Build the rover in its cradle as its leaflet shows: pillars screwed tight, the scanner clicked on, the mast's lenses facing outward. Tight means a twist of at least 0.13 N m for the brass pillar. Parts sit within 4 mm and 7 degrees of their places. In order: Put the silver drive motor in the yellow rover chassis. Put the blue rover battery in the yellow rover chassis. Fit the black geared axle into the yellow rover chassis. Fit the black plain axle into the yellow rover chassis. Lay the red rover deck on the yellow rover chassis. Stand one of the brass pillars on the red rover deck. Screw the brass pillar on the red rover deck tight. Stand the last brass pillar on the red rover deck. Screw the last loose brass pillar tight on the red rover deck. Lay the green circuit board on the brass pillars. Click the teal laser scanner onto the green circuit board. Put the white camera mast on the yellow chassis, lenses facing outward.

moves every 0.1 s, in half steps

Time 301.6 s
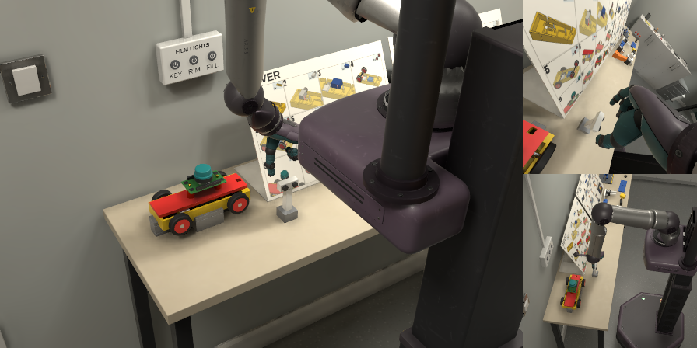C535 R508682521500600500586500552045t515505625i515588625m506543574r490540566l479540560e490544489

hold
hold
hold
R504516499
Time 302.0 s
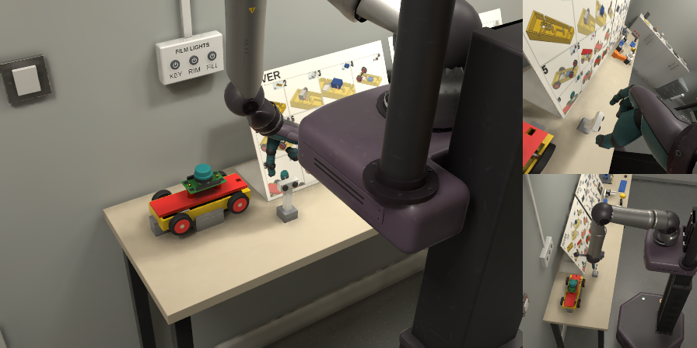C535 R508682521500600500586500551045t515505625i515588625m506543574r490540566l479540560e490544490

R504532499
R504548499
R502552500
R502548500500502500500
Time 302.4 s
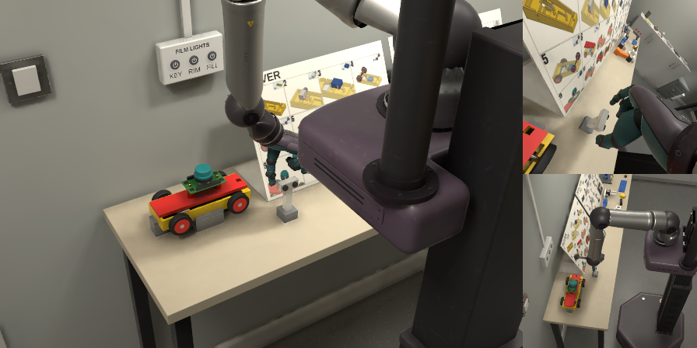C535 R508690521500600500586500551045t515505625i515588625m506543574r490540566l479540560e488550491

R502536500
R502522500
hold
hold
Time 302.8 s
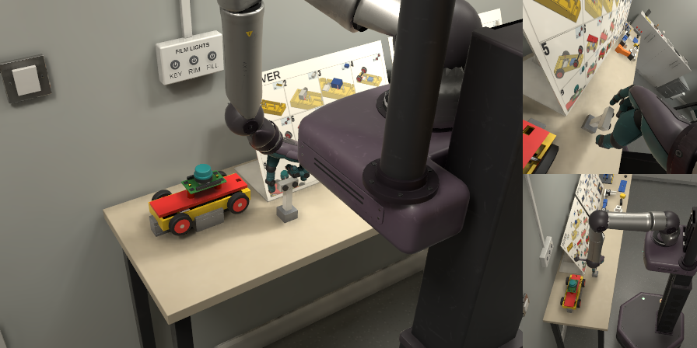C535 R508693521501600500586499550045t515505625i515588625m506543574r490540566l479540560e487555492

hold
R504500499
hold
Rt500504500i500495500
hold
Rt500504500i500495500
Rt500503500i500495500
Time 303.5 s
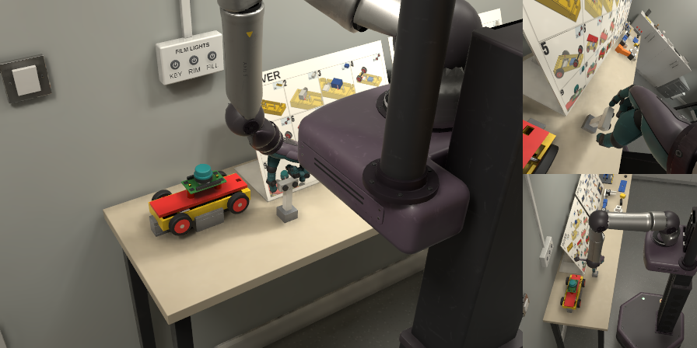C535 R509694521500600500586500550040t515508625i515584625m506543574r490540566l479540560e487555492

Rt500503500i500495500
Rt500503500i500495500
Rt500503500i500495500
Rt500503500i500495500
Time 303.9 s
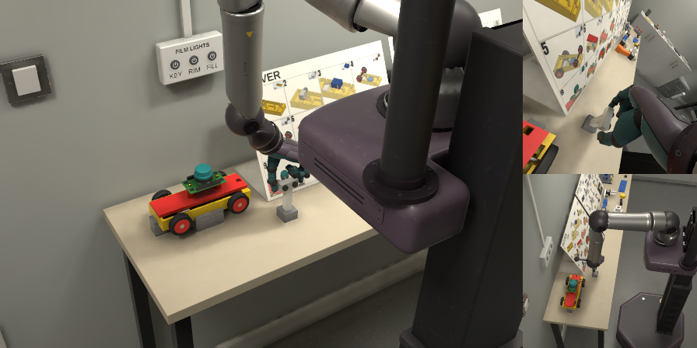C535 R509694521500600500586499550034t515512625i515578625m506543574r490540566l479540560e487555492

Rt500504500i500495500
Rt500504500i500495500
Rt501500500i500499500
Rt501505499i501494499m500500499r500500499l500500499
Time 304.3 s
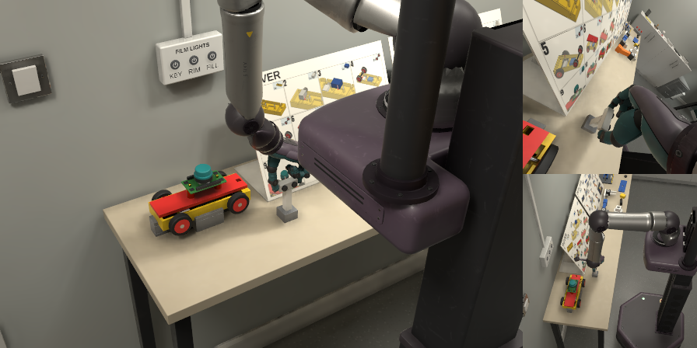C535 R509694521500600500586499550030t514514625i515574626m506543574r490540566l479540560e487555492

Rt501511499i501488498m500500497r500500497l500500497
Rt501515498i502485497
Rm500500497r500500497
Rt501516498i502485497m500500497r500500497l501501498
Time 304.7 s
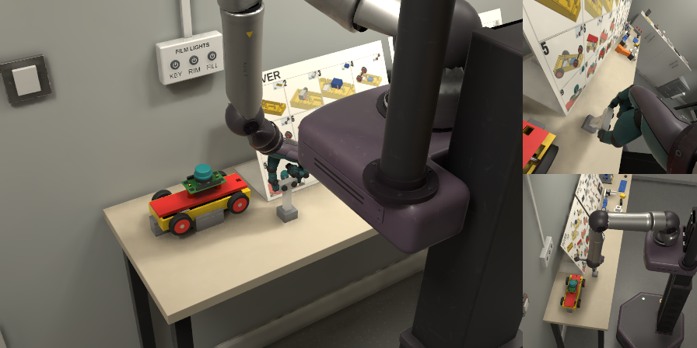C535 R509694521500600500586499550028t515515624i516573625m506543570r490540563l478540557e487555492

Rm500500497l501501498
Rm500500497r500500497l501501498
Rm500500497r500500497l500500498
hold
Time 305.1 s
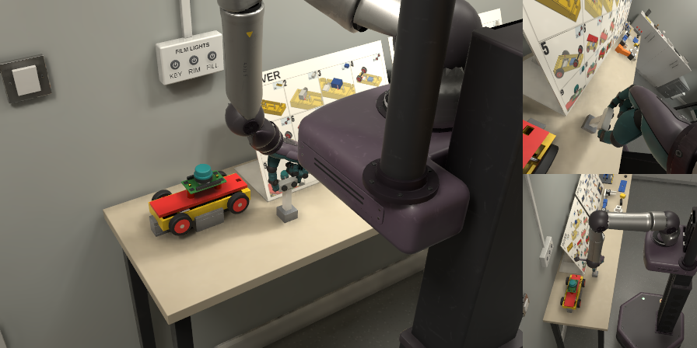C535 R509694521500600500586499550028t515515624i516573625m506543567r490540559l479541554e487555492

R502496500m500500497r500501497l500500498
R502480500
R502460500500498500500
R498426502500492500500m500501498r500501499l500501499e515430483
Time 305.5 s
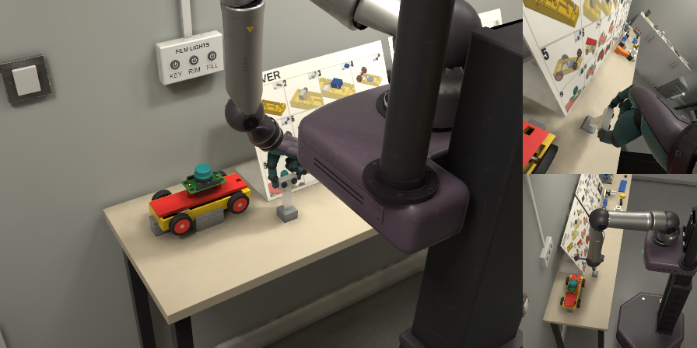C535 R508691521500600500586499550028t515515624i516573625m506543564r490541557l478541552e487553492

R491404506500482500500e520410472
R476406512500458500500e508412454
R461426519500434500500m500501500r500501499l500500499e494434440
R450452525500416500500e473464428
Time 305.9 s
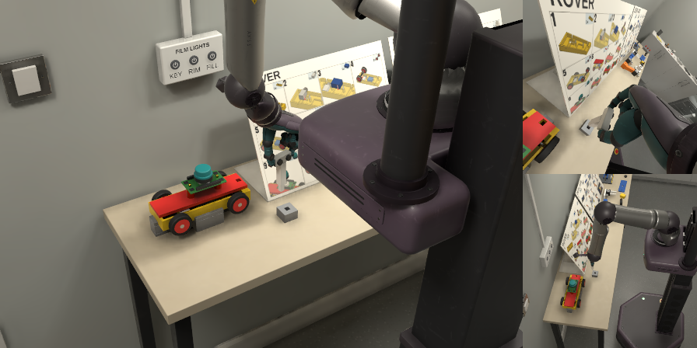C535 R504676523500600500571500570028t515515624i516573625m506545563r490542556l478542551e489540485

R444470528500410500500
R446480526500412500500
R451488523498416500500e496492487
R453490520500418500500e531484537
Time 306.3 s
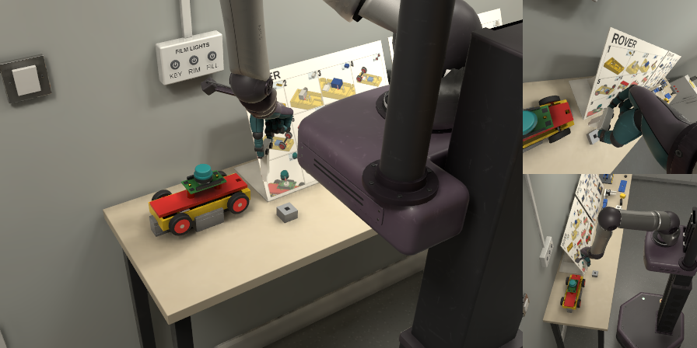C535 R496673527501600500535500594029t515515624i516573625m506545563r490542556l478541551e484538475

R450488525500414500500e562476578
R444488528500410502500e577476590
R440486529501406504500e585480593
R444492526501410504500e585490591
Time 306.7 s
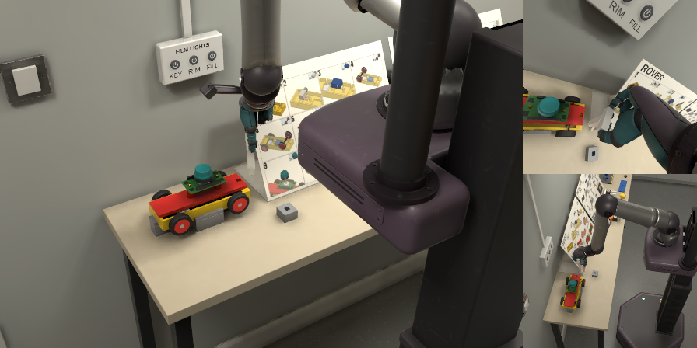C535 R486672532502600500481501598029t515515624i516573625m506545563r490542556l478541551e494534487

R450500525501418504500e582502587
R463516521501438504500
R478530514
R491530506500484502500
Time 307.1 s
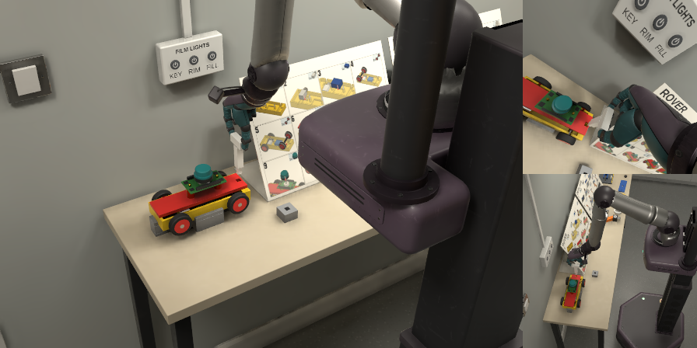C535 R481674535501600500451500587029t515515624i516573625m506545563r490542556l478541551e504535499

hold
R500508500500498502500
hold
hold
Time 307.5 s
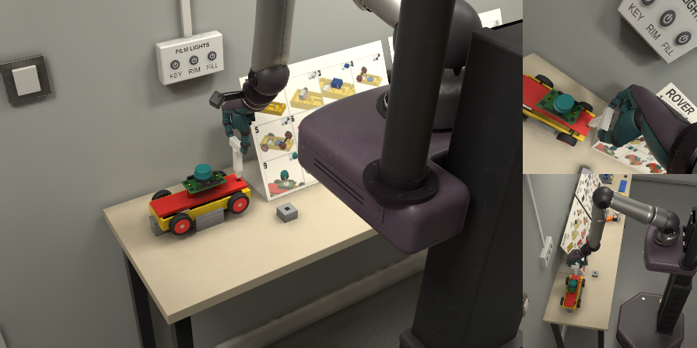C535 R480676535500600500449500586029t515515624i516573625m506545563r490542556l478541551e505538501

hold
hold
R502502500500502500500
R502504500500504500500
R502506500
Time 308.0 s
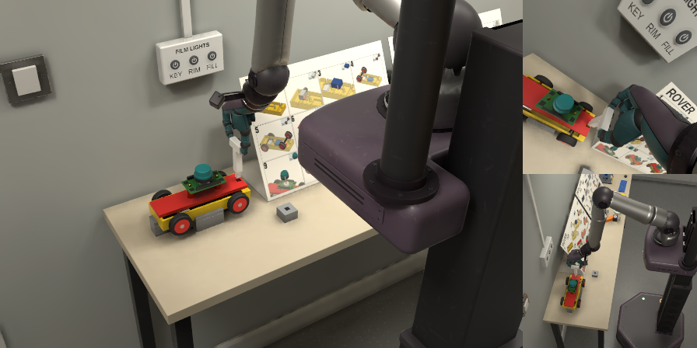C535 R480677535500600500449500586029t515515624i516573625m506545563r490542556l478541551e505538501

R502506500
R504508499
R504508499
R504510499
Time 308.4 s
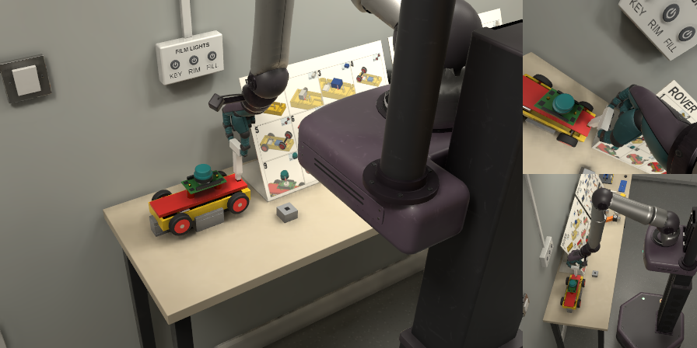C535 R480678535500600500450500587029t515515624i516573625m506545563r490542556l478541551e504540501

R502510500
R502510500
R502510500
R502510500500500500500
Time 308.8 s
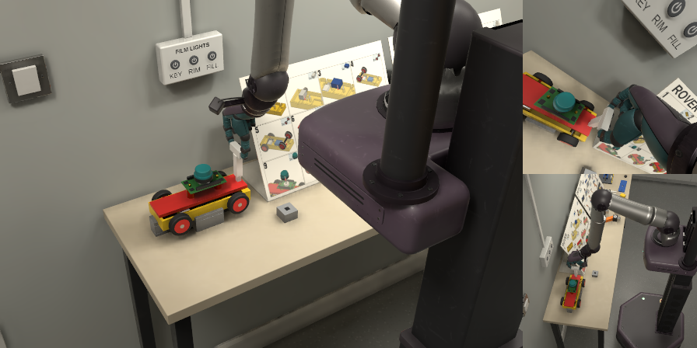C535 R480680535500600500450500587029t515515624i516573625m506545563r490542556l478541551e503541502

R502510500
R502510500
R502510500
R502510500
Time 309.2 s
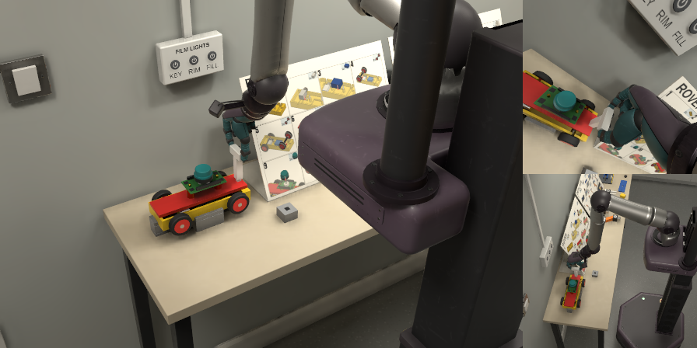C535 R480682535500600500450500587029t515515624i516573625m506545563r490542556l478541551e503543502

R502508500
hold
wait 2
Rt501515498r499501500
R504500499500500500500t500507499i500493499
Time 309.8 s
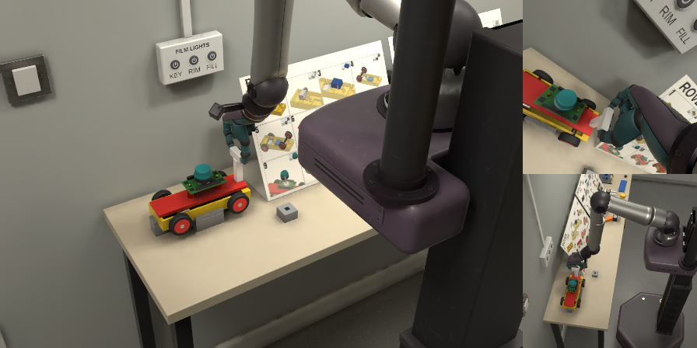C535 R480683535500600500450500587029t515515624i516573625m506545563r490543556l478541551e503544503

Rt500499500i500501500r500499500
Rt500498500i500502500r501499500
Rt500496500i500504500
Rt500491500i500512500m500499503r500499502l501499502
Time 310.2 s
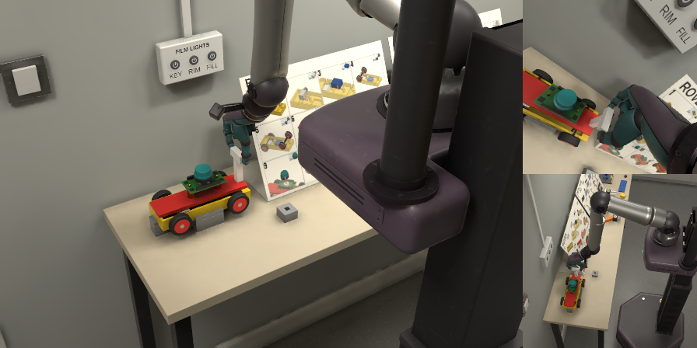C535 R480683536501600500450501587034t515512624i515576626m506545563r491542556l478541551e503544503

Rt500493500m500500506r500499503l500499503
Rt500498500i500507500m500500506r500499507l501498506
Rm500500506r500499506l500500504
Rm500499505l500500502
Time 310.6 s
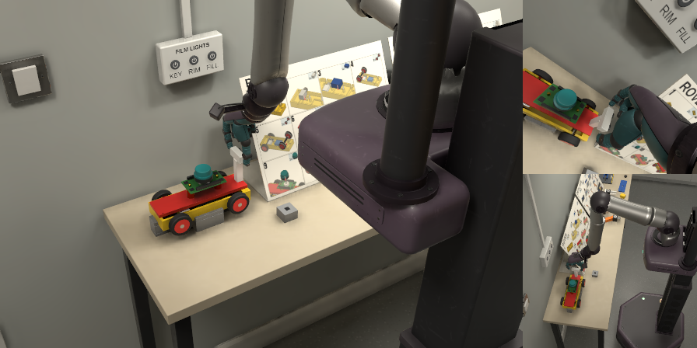C535 R480683535501600500450501587042t515508624i515585626m506544570r491540563l478540556e503544503

Rm500499504l500500502
Rr500500502
hold
Rm500500501r500500502l500500502
hold
R502494500
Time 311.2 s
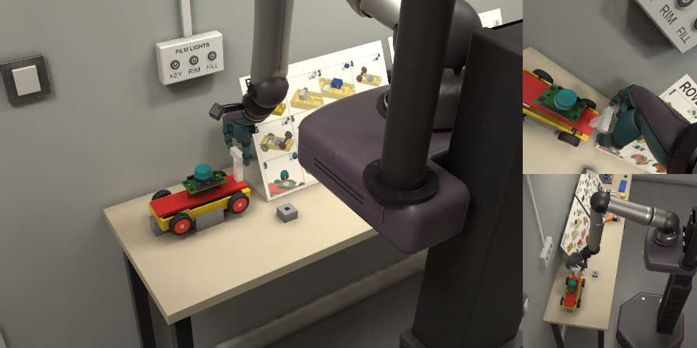C535 R480683535501600500450501587041t515508624i515585626m506544574r491540566l478540559e503544503

R502476500
R503452495l501499500
R510418486
R521398468
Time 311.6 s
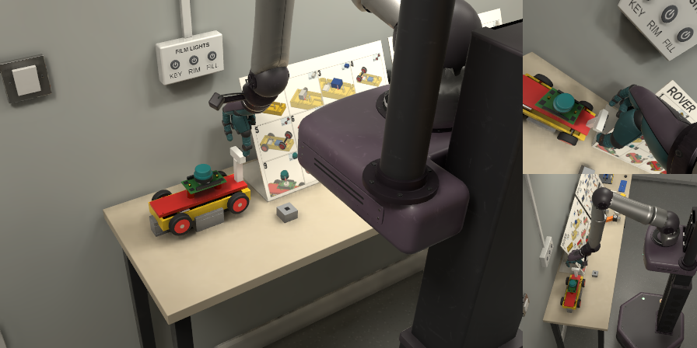C535 R481675535501600500450500587041t515508624i515585626m506544574r491540566l479539559e504539501

R537406443
R550430424
R548458425
R538476441
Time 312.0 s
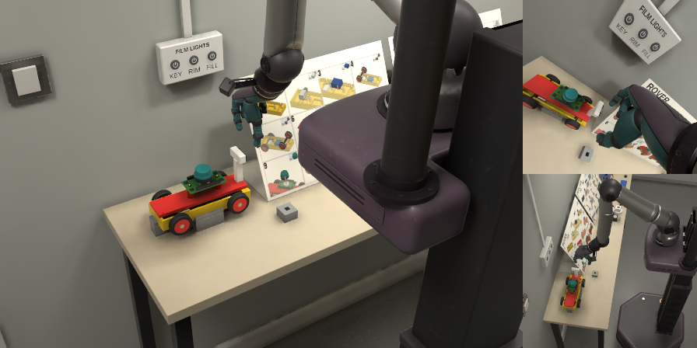C535 R487664524500600500450500587041t515508624i515585626m506544574r491540566l479539559e508526494

R524488463
hold
hold
hold
R502500500500500502500
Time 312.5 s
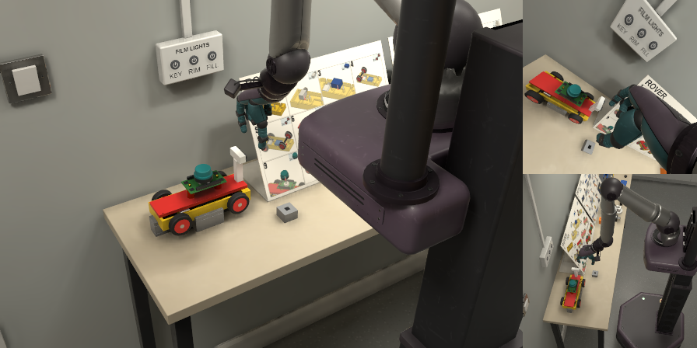C535 R489663520501600500450500587041t515508624i515585626m506544574r491540566l479539559e509524493

hold
hold
hold
hold
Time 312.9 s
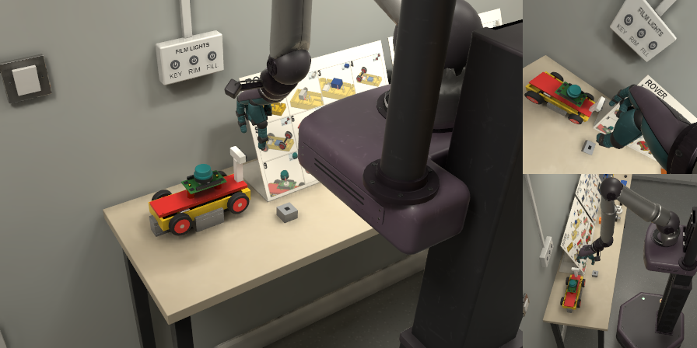C535 R489663521500600500450500587041t515508624i515585626m506544574r491540566l479539559e509524493

hold
hold
hold
hold
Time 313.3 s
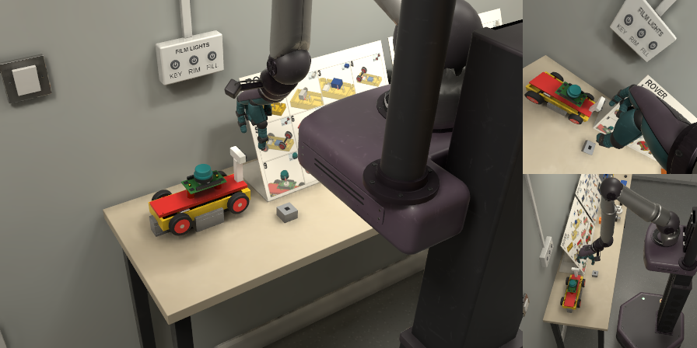C535 R489663521500600500450500587041t515508624i515585626m506544574r491540566l479539559e509524493

hold
hold
hold
hold
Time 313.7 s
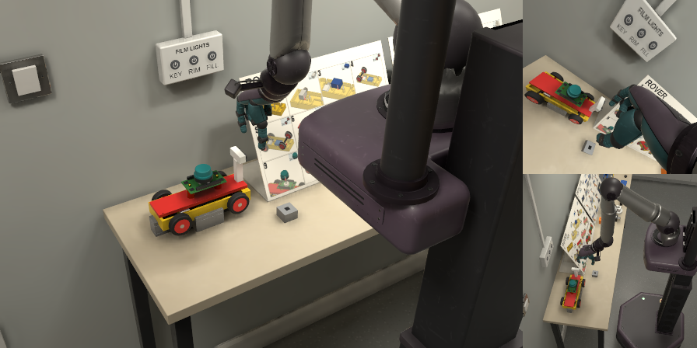C535 R489663521500600500450500587041t515508624i515585626m506544574r491540566l479539559e509524493

done
